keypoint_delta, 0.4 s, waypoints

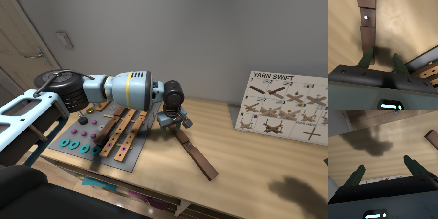R 443 258 88, 0 100 0, -98 0 21, 110. L 32 422 306, 1 100 -1, -92 1 -38, 56. Base. Head 14 43. Camera 488, 0 68 73, 100 0 0

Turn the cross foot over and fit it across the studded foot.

R500500500 L357474541493500511504500467 B500500500 E499499
